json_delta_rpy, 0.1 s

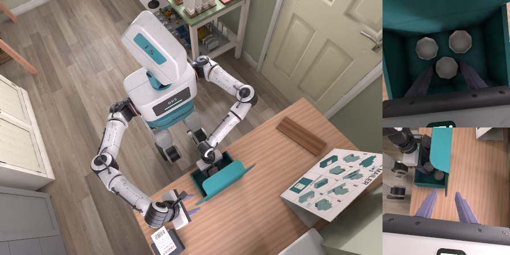R 591 -165 1024, 4 42 -90, 100 -6 2, 50. L 494 8 798, 26 0 -96, 0 -100 0, 75. Base. Camera 682 -133 1954, -39 14 -91, 53 84 -9

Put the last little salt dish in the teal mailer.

{"left": {"position": {"x": -3.0, "y": 0.0, "z": 21.0}}}
